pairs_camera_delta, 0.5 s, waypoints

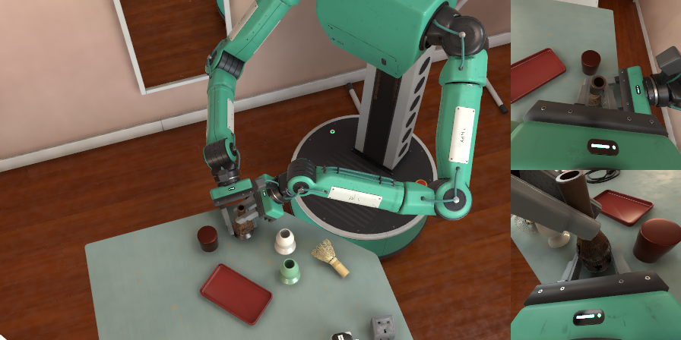R -35 154 1776, 30 95 -5, -95 29 -14, 55. L -39 116 1708, -73 47 49, -17 -82 54, 20. Camera 1599, -4 -54 -84

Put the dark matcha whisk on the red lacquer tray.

R: position x=+1 y=+3 z=+6 rotation rx=+0.9 ry=-0.1 rz=+0.2 grip=-4 | L: position x=+0 y=-5 z=-7 rotation rx=-0.1 ry=-0.4 rz=+0.1 grip=-20
